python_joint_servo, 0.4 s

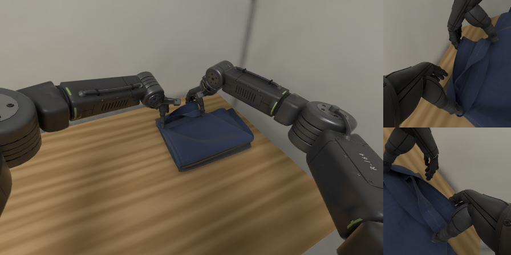R joints 82 30 -78 64 77 -57 6, 692 -151 868, 0 0 -100, 88 47 0, 75, tips 12 -4 104, 18 83 105, 3 83 105, -11 83 102, -24 83 88. L joints 101 7 -114 64 80 -48 54, 664 -26 866, 0 0 -100, -97 24 0, 75, tips 13 4 105, 18 -83 105, 3 -83 105, -10 -84 102, -23 -81 89. Torso joints 606. Base. Head -12 42. Camera 137 -18 1283, 73 -15 -67, -21 -98 0
right.servo_j([1.424, 0.526, -1.357, 1.115, 1.336, -0.990, 0.098])
right.gripper.move(0.075)
right.move_thumb(0.012, -0.004, 0.104)
right.move_index(0.018, 0.083, 0.105)
right.move_middle(0.003, 0.083, 0.105)
right.move_ring(-0.011, 0.083, 0.102)
right.move_little(-0.024, 0.083, 0.088)
left.servo_j([1.758, 0.115, -1.992, 1.118, 1.393, -0.839, 0.937])
left.gripper.move(0.075)
left.move_thumb(0.013, 0.004, 0.105)
left.move_index(0.018, -0.083, 0.105)
left.move_middle(0.003, -0.083, 0.105)
left.move_ring(-0.010, -0.084, 0.102)
left.move_little(-0.023, -0.081, 0.089)
torso.move(0.606)
base.move(0.000, 0.000, 0.000)
head.move(-0.209, 0.731)

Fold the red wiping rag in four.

right.servo_j([1.449, 0.563, -1.336, 1.181, 1.329, -1.004, 0.124])
right.move_thumb(0.013, -0.005, 0.105)
right.move_middle(0.003, 0.084, 0.105)
right.move_ring(-0.011, 0.084, 0.102)
right.move_little(-0.024, 0.084, 0.089)
left.servo_j([1.807, 0.134, -1.979, 1.176, 1.363, -0.855, 0.983])
left.move_thumb(0.012, 0.005, 0.104)
left.move_index(0.018, -0.083, 0.106)
left.move_middle(0.003, -0.082, 0.105)
left.move_little(-0.023, -0.083, 0.088)
